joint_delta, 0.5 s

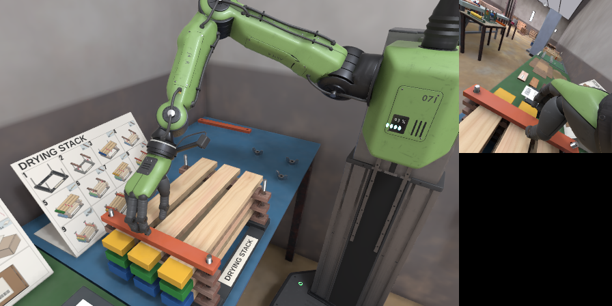R joints -40 123 105 -3 121, 533 -369 189, 10 10 -99, 98 14 12, 39, tips 15 19 124, 24 74 125, 7 74 125, -10 40 66. Torso joints 705. Base. Camera 794 11 609, -71 -51 -50, -60 80 3

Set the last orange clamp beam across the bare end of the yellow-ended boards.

R509484503499490499t500501500i500500500r500500500 T498 B500500500
